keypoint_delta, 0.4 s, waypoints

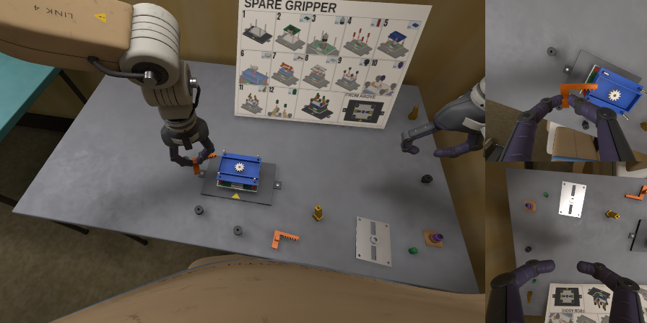R 365 397 246, 0 100 0, -99 0 14, 30, tips 0 -24 130, 0 23 131. L -116 484 280, 0 100 -1, 96 0 28, 3, tips 0 9 145, 0 -11 146. Base. Head -5 60. Camera 614, 0 87 50, 100 0 0

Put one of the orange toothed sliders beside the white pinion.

R500500500505501500496500501i500500500 L562506516498499491505500509t500477486i500535478
